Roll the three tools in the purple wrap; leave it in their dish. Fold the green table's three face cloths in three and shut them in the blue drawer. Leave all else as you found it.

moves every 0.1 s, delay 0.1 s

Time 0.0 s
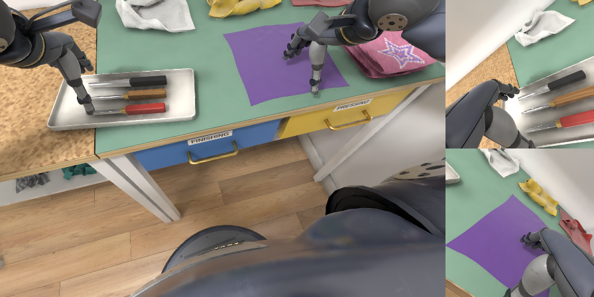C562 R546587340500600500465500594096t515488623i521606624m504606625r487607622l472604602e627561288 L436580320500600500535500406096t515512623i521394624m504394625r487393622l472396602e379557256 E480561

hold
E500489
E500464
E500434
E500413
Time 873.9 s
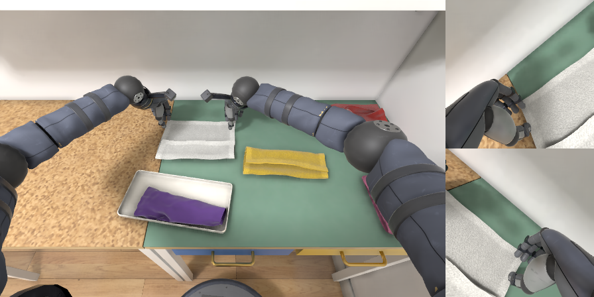C552 R508641383496600495489504599027t515526625i521568625m504567625r487568622l473570609e568579304 L450642384505600495491496401026t515474624i521432625m504433625r487432622l472430609e401585295 E505552

R503512514507501498500 L508512514507499503500
R502508509504501499500 L505508508
L502503502502500500500
hold
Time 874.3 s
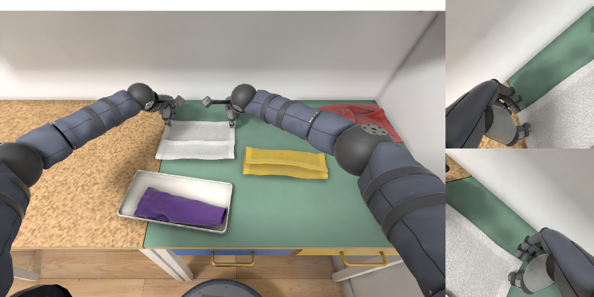C553 R509645388498600503490497600027t515526625i521568625m504567625r487568622l473570609e565581303 L452646389502600503492503400026t515474624i521432625m504433625r487432622l472430609e404587297 E505552

hold
R500503500 L500502499
R500506500 L500506499
R500507499 L500507499
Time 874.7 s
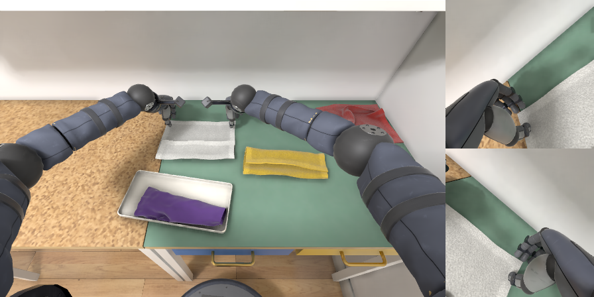C552 R509646388498600503491497600027t515526625i521568625m504567625r487568622l473570609e565582303 L452646389502600504492504400026t515474624i521432625m504433625r487432622l472430609e404588296 E505552

R500507499 L500506499
R500507499 L500506498
R500506499 L500506498
R500504500
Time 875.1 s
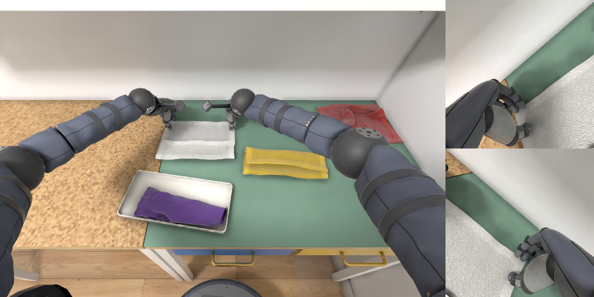C552 R509649388498600503491497599026t515526625i521568625m504567625r487568622l473570609e564583303 L452649388502600504492504400026t515473624i521432625m504433625r487432622l472430609e404589296 E505552

hold
hold
hold
Rt500507500i500495500m500495500r500495500l500495500 Lt500497500i500505500m500505500r500505500l500505500
hold
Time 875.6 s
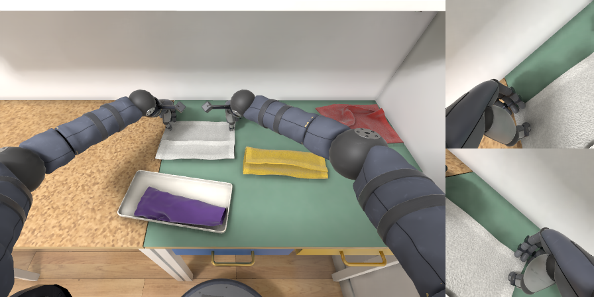C552 R509650388498600503491497599026t515526625i521567625m504567625r487567622l473570609e564583303 L452650388502600504492504400025t515473624i521433625m504433625r487432622l472430609e404589296 E505552

Ri500495500m500495500r500494500l500495500 Lt500496500i500505500m500505500r500505500l500505500
Rt500506500i500495500m500495500r500494500l500495500 Li500505500m500505500r500505500l500505500
Rt500506500i500495500m500495500r500494500l500495500 Lt500497500i500505500m500505500r500505500l500505500
R501502500t500506500i500494500m500495500r500494500l500495500 Lt500497500i500505500m500505500r500505500l500505500
